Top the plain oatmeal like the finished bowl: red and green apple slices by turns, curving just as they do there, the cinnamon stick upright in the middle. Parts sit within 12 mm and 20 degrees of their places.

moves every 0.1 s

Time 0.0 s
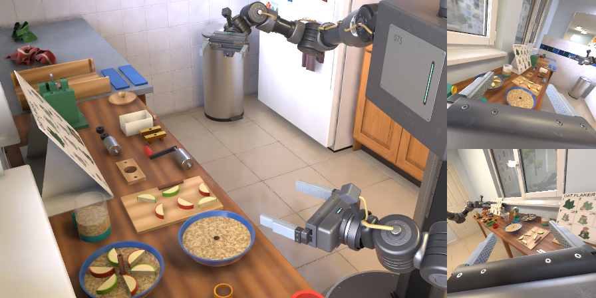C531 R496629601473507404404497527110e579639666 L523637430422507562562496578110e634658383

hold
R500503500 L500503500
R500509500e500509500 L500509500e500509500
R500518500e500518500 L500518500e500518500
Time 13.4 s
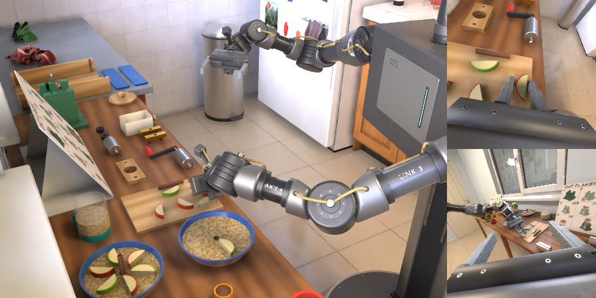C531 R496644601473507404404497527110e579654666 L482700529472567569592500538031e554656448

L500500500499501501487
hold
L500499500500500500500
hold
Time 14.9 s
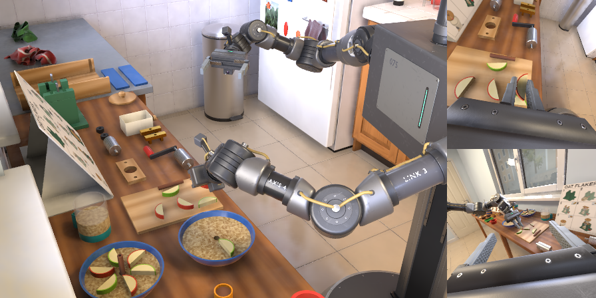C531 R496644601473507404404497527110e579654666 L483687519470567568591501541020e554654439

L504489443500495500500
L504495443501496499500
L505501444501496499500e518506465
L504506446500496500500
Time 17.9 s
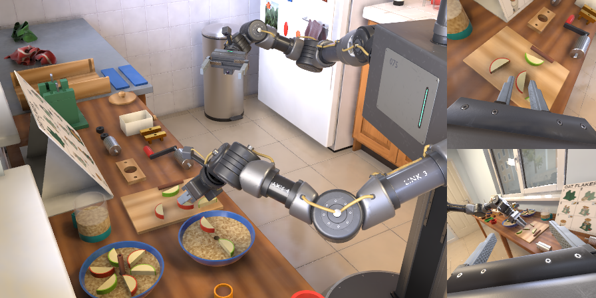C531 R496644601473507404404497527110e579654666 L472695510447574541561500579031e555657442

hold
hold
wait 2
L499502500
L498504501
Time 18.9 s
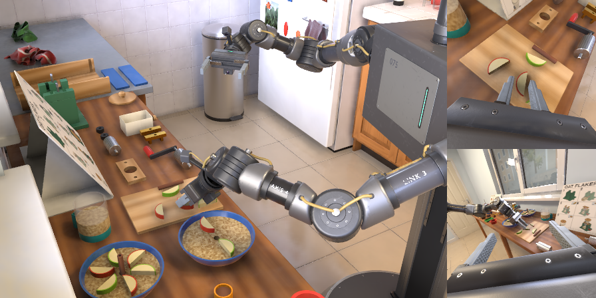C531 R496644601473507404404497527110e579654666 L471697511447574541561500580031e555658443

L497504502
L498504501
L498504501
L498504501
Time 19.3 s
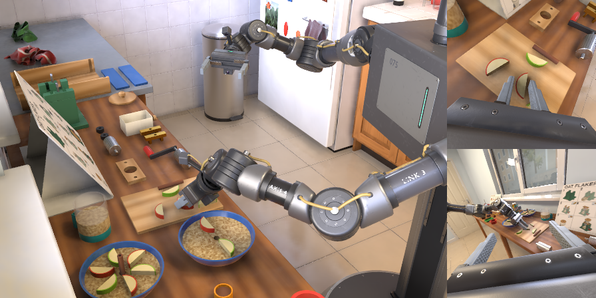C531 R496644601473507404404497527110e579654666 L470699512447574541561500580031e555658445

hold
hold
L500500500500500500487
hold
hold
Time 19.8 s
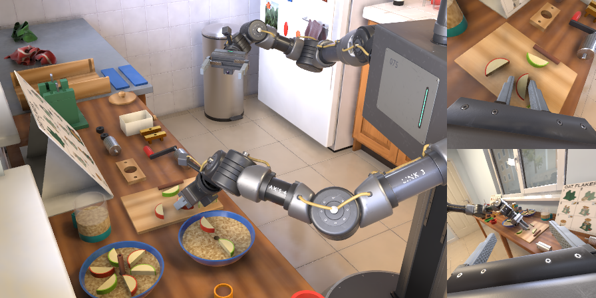C531 R496644601473507404404497527110e579654666 L469700512447574540560500580027e555658445

hold
hold
hold
L501491500500500500497
L501482498500499500500
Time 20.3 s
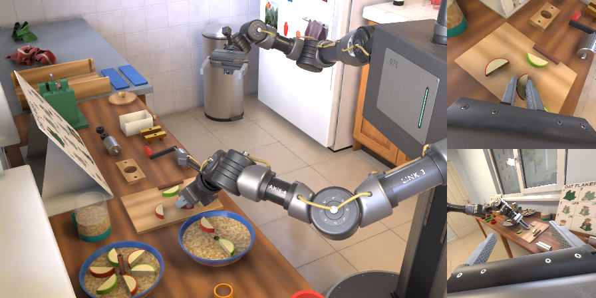C531 R496644601473507404404497527110e579654666 L469699512447574541561500580020e554657445

L504474489500492500500
L508474480500484500500
L510479473500478500500
L511485471500474500500e505509498
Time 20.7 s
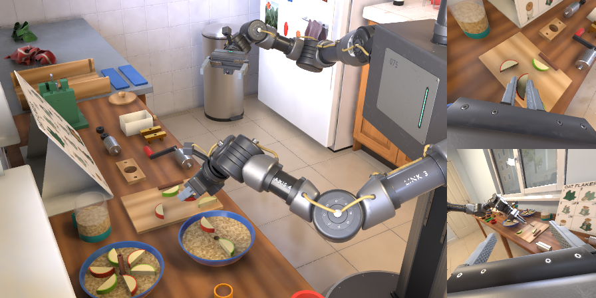C531 R496644601473507404404497527110e579654666 L472689505440574530544500590020e555657441

L511491470500472500500e505511504
L510493471500471500500e503509511
L509496475500475499500
L507496480500480500500
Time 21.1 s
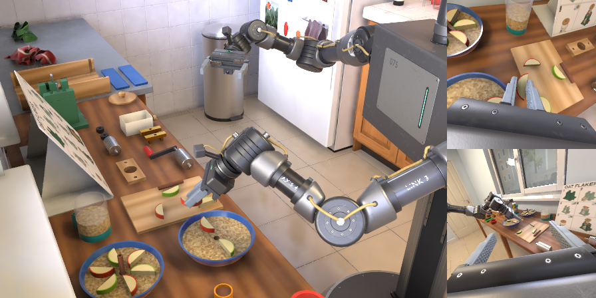C531 R496644601473507404404497527110e579654666 L476685494433574506508499600020e556661444

L505496485500483501500e510523533
L507498481499480500500e518537546
L511502474499474498500e520534542
L513501470499471499500e515521522
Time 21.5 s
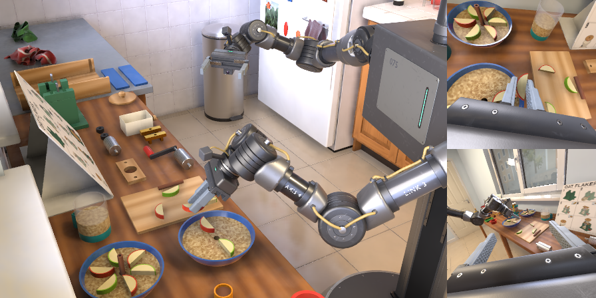C531 R496644601473507404404497527110e579654666 L478684485434574486479500598020e562671458

L513501469500470500500e509512505
L512502469500471500500e504506497
L511502470499471500500e500501494
L511503473499473500500e499498491
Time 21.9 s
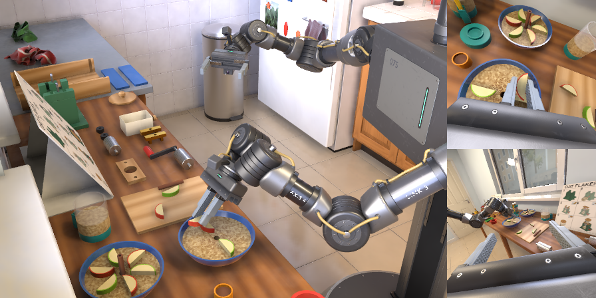C531 R496644601473507404404497527110e579654666 L483685472446574461441500580020e564675458

L509503477500477500500e498497488
L508504479500480500500e498496479
L508507479500482499500e499495471
L507510480500484500500e498492467
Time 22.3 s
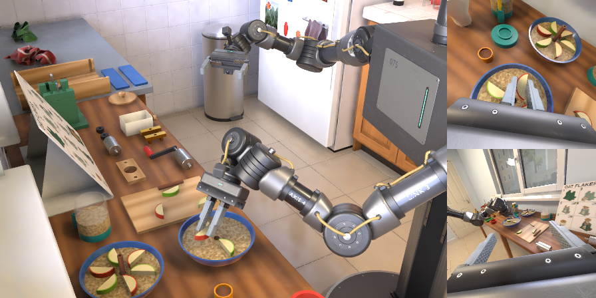C531 R496644601473507404404497527110e579654666 L487687463461574446419500559020e564673450

L505513485500489500500e499493474
L503514492e501498486
L502511498
L501508500
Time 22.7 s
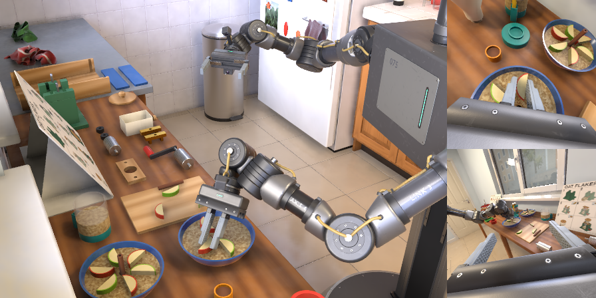C531 R496644601473507404404497527110e579654666 L488692459466574442414501551020e564672443

L500505500500499500511
hold
L500501500
hold
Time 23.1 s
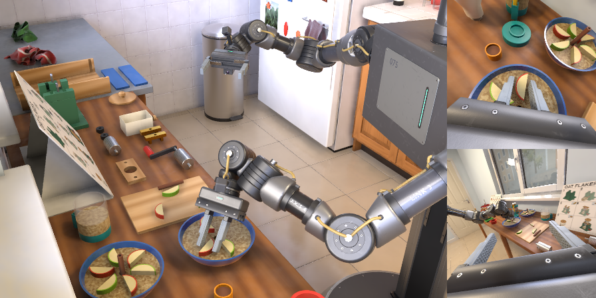C531 R496644601473507404404497527110e579654666 L488693459467574442413501550031e564672443

hold
hold
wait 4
R500502500 L500499500
R500505500e500505500 Le499504500
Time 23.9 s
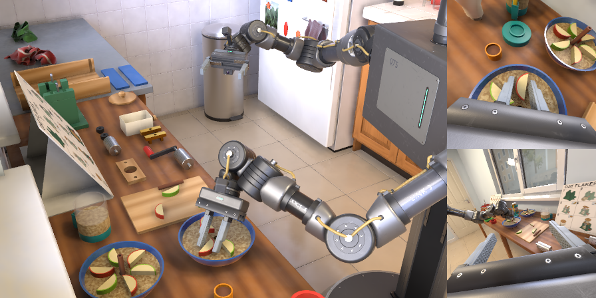C531 R496645601473507404404497527110e579654666 L488693459467574442413501550031e564672443

R500507500e500509500 Le498507500
R500508500e500509500
R500506500e500507500 L500500500
R501505499
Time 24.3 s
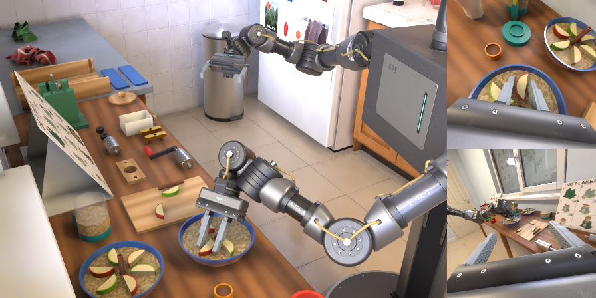C531 R496648601473507404404497527110e579658666 L488693459467574442413501550031e563674443

hold
hold
R500500500
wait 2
R493505485505497499460 L500490497498508504500e503500485
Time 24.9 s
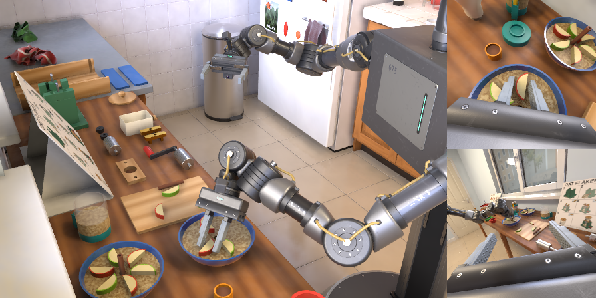C531 R496648601473507404404497527110e579658666 L488693459467574442413501550031e563675443

R486510470510495497460 L501480493495515507500
R482513460513494497460 L504472483492519509500
R481514456513494497460 L507469475490520511500
R479516455513494498460e451493475 L513470467490520512500
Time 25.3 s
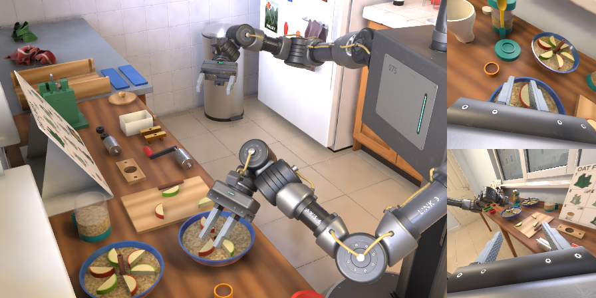C531 R489653586482523404402498518074e565650663 L489683453444563446428497570031e568675428

R478517453513494498460 L518474461490519511500
R478518450513494498471 L523479455491517511500
R478518449513494498500e451486463 L526483453492517510500
R478518450513494499500e455479463 L529489453493516509500
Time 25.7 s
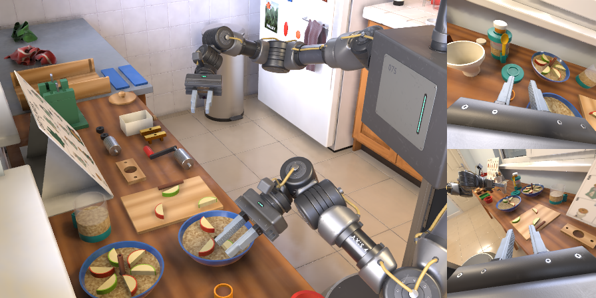C531 R480661566492540409400499508031e543648649 L498673436422546457450497586031e585674401

R478518452512494500500e458477461 L530491456494516508500
R481516459511495500500e465481461 L528494463496514506500e557457441
R485513468509496500500e474484468 L523498472499512503500e549455453
R488511474507497500500e480485473 L519500476499510502500e544463467
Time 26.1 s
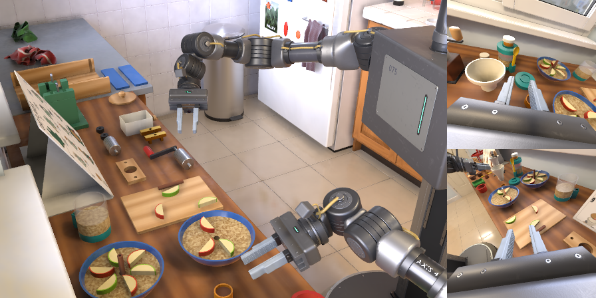C531 R472667549499554416400499500031e528640633 L509671420411536471469498595031e607658377

R487512473507497500500e480485470 L520499476499509502500e547471475
R484515464509496500500e476479457 L523498475499510502500
R481519455511495500500e473476441 L523499476499510501500
R480522451512494501500e474472430 L515501485
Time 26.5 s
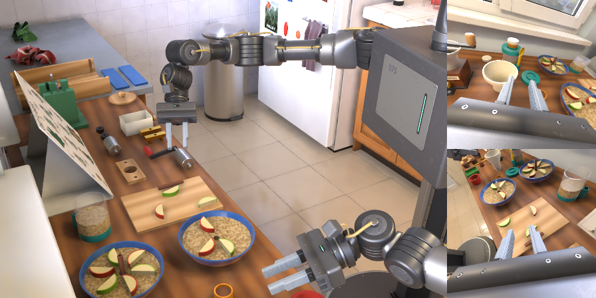C531 R465674535505563423400500494031e518631616 L518670410407534483482500598031e627646367

R480523452512494501500e480472419 L506500495500502500500
R482521460511495501500e487474420
R485520466509496501500e496483419
R487520468509496502500e504492415
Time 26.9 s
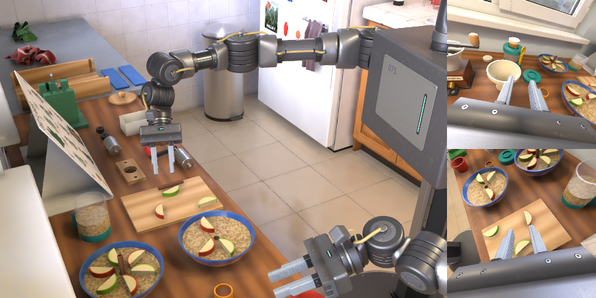C531 R458683518510574434401501486031e511621582 L519670409407534485484500599031e629645367

R489524469509496502500
R492525471507496502500
R498524479504498501500
R501520489
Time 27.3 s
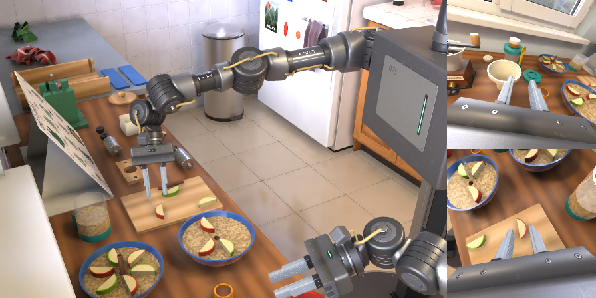C531 R454692507511581442402500480031e515625558 L519671409407534485484499599031e629645367

R501512496
hold
R501501499500500500500
hold
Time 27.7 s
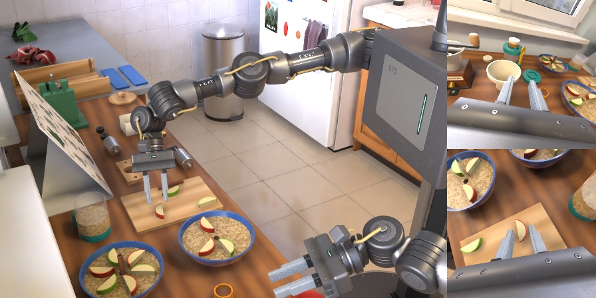C531 R455695506511581442402500481031e516628557 L519671409407534485484500599031e629645367

hold
R501502499
R501505498
R501506497
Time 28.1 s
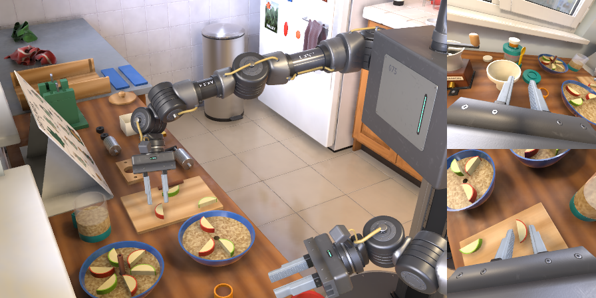C531 R455696505511581442402500481031e516628557 L519670409407534485484500599031e629645367

R501505497
R501505497
R501505498
R501505498
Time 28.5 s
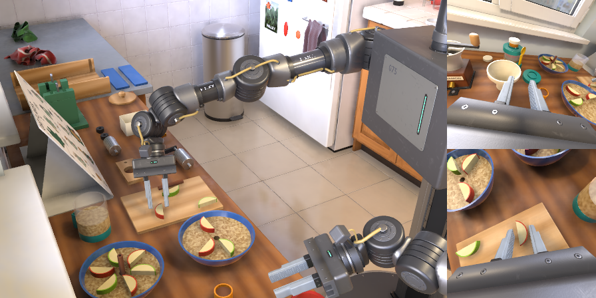C531 R455698504511581442402500481031e516630556 L519671409407534485484500599031e629645367

R500505497
R500505497
R501505498
R501503499
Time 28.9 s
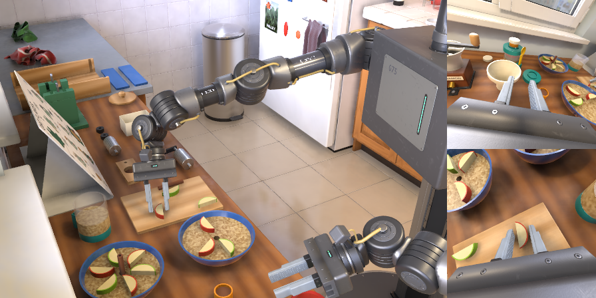C531 R455700503511581442402500481031e517632555 L519671409407534485484500599031e629645367

R500502499
hold
R500500500500500500487
hold
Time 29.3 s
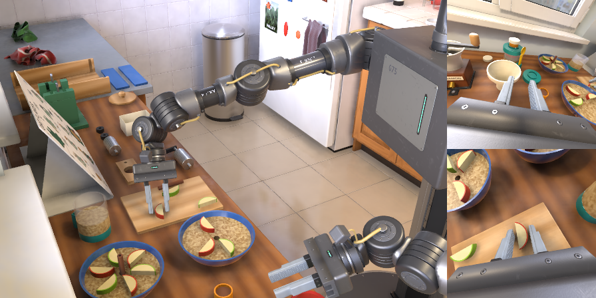C531 R455701502511581442402500481031e517632555 L519671409407534485484500599031e629645367

hold
hold
R500500500500500500496
hold
hold
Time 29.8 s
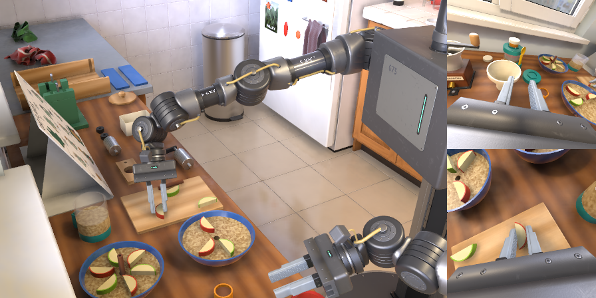C531 R455700502511581442402500481020e517632555 L519671409407534485484500599031e629645367

R501490500
R501481500500501500500e493478514
R506473497500506500500e489467534
R514471493500511499500e487469549
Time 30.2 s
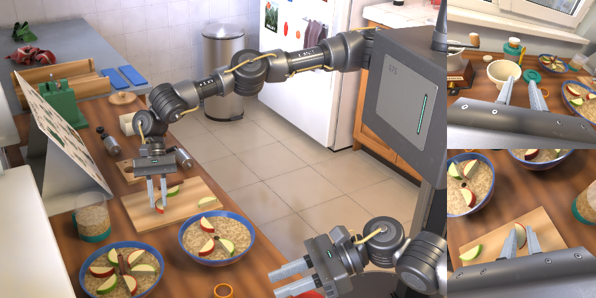C531 R456695502509581442401500485020e514625561 L519671409407534485484500599031e629645367

R520471489500515500500
R522476488500520500500
R524481486500525500500
R526485484500528500500
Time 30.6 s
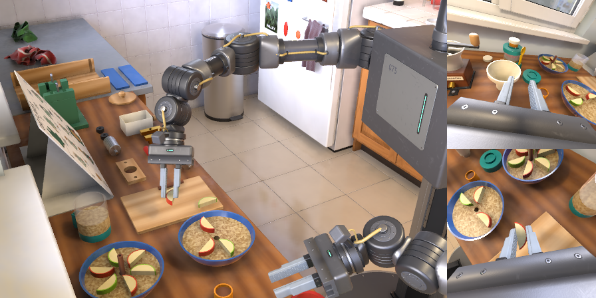C531 R465684497493581442401500513020e511621583 L519670409407534485484500599031e629645367

R527489483500529500500
R528492482499530500500
R527495483499530500500
R527497483500530500500
